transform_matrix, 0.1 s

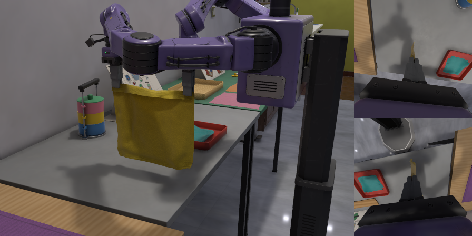R 274 182 295, 0 0 -100, 1 100 0, 2. L 529 181 294, 0 0 -100, 0 -100 0, 2. Base. Camera -155 1262 577, 38 -88 -30, -92 -40 1
right matrix: -1.000 0.009 0.001 0.274 0.009 1.000 0.000 0.182 -0.001 0.000 -1.000 0.295; gripper: 0.002
left matrix: 1.000 -0.003 0.005 0.529 -0.003 -1.000 -0.001 0.181 0.005 0.001 -1.000 0.294; gripper: 0.002
base: 0.000 0.000 0.000

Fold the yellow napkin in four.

right matrix: -1.000 0.010 0.000 0.271 0.010 1.000 0.000 0.182 0.000 0.000 -1.000 0.294; gripper: 0.000
left matrix: 1.000 -0.004 0.005 0.533 -0.004 -1.000 -0.002 0.181 0.005 0.002 -1.000 0.293; gripper: 0.001
